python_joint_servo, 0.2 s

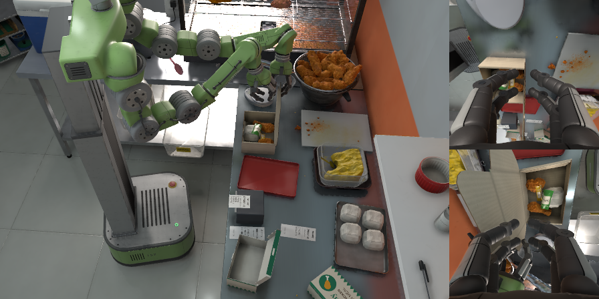R joints -22 4 72 49 123 135 -11, 585 -19 241, 32 2 -95, -89 34 -30, 13, tips 18 -15 147, 18 14 146, -18 15 146, -18 -14 147. L joints -7 50 22 31 145 132 -53, 665 73 169, -7 -21 -97, 97 -24 -2, 18, tips 18 17 147, 18 -17 147, -18 -18 147, -18 16 147. Torso joints 669. Base. Camera 225 -1218 1391, 10 63 -77, 99 -16 -1
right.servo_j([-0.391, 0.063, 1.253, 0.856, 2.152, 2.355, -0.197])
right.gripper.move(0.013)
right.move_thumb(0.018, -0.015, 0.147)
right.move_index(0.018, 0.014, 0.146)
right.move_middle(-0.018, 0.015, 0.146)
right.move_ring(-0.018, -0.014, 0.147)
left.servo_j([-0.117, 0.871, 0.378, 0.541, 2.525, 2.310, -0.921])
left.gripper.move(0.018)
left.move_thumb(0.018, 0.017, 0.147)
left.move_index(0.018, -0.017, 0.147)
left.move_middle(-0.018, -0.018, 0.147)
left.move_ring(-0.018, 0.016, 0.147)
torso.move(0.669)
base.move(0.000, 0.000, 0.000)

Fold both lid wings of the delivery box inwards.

right.servo_j([-0.327, 0.269, 1.257, 0.682, 2.155, 2.437, -0.334])
right.gripper.move(0.014)
right.move_index(0.018, 0.015, 0.146)
right.move_middle(-0.018, 0.015, 0.147)
right.move_ring(-0.018, -0.015, 0.147)
left.servo_j([-0.117, 0.863, 0.379, 0.550, 2.528, 2.304, -0.917])
left.gripper.move(0.008)
left.move_thumb(0.018, 0.011, 0.147)
left.move_index(0.018, -0.011, 0.147)
left.move_middle(-0.018, -0.012, 0.147)
left.move_ring(-0.018, 0.010, 0.147)
